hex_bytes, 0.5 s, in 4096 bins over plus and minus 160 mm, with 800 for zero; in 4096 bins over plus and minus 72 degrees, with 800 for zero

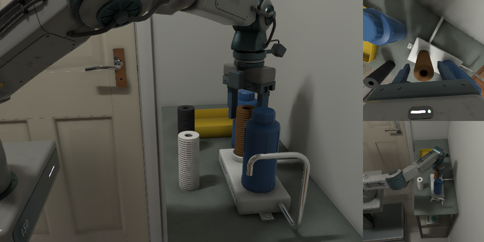R 141 266 681, 0 100 -1, 59 -1 -80, 72. Base. Camera 1260, -1 37 93, 100 2 0

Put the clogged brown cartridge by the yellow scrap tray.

7F98088078007FD800A86800800800
